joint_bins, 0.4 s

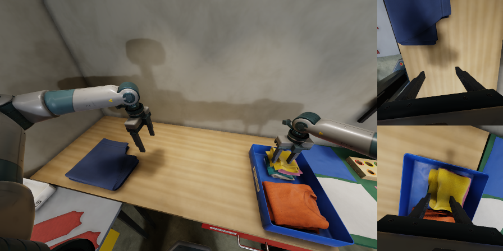R joints 82 57 -93 99 -100 84 41, 596 -406 99, 0 -9 -100, 4 -100 9, 61. L joints 93 57 -92 118 -87 86 -31, 527 288 202, 0 -5 -100, 100 -4 0, 100. Torso joints 741. Base. Camera 139 14 675, 75 12 -65, 16 -99 0

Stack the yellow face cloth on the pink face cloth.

132 129 130 130 131 133 128 122 128 128 128 128 128 128 128 198 128 128 128 128
